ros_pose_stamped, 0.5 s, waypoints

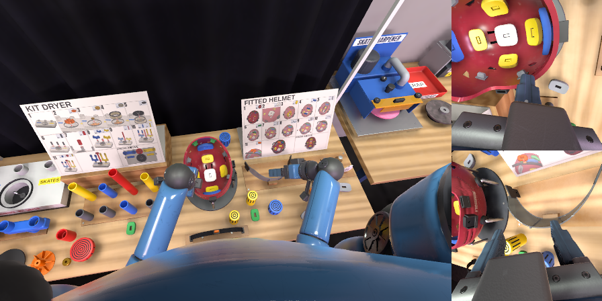R 406 -268 158, 37 43 -82, 10 -90 -43, 72. L 396 71 179, 25 -7 -97, -92 29 -26, 0. Base. Head -8 61. Camera 95 -9 964, 48 -7 -88, -14 -99 0
right_pose: {position: {x: 0.4057, y: -0.2680, z: 0.1584}, orientation: {x: -0.955, y: -0.004, z: -0.196, w: 0.224}}
right_gripper: {position: 0.0723}
left_pose: {position: {x: 0.3964, y: 0.0707, z: 0.1793}, orientation: {x: -0.586, y: 0.800, z: -0.103, w: 0.079}}
left_gripper: {position: 0.0000}
base: {forward: 0.0000, left: 0.0000, turn_left: 0.000}
head: {pan: -0.140, tilt: 1.068}

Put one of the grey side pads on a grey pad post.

right_pose: {position: {x: 0.4132, y: -0.4148, z: 0.1401}, orientation: {x: -0.964, y: 0.019, z: -0.245, w: 0.104}}
left_pose: {position: {x: 0.3982, y: 0.1193, z: 0.1725}, orientation: {x: -0.751, y: 0.610, z: -0.208, w: 0.147}}
left_gripper: {position: 0.0001}
head: {pan: -0.139, tilt: 1.068}
